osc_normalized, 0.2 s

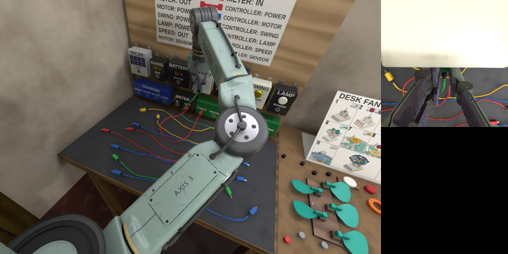R 846 19 177, 20 0 -98, 0 -100 0, 12. Base. Camera 253 -149 523, 70 22 -68, 37 -93 8

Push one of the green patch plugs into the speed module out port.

[-0.033, -0.002, -0.001, 0.000, 0.000, 0.000, 1.00, 0.003, 0.000, 0.000]
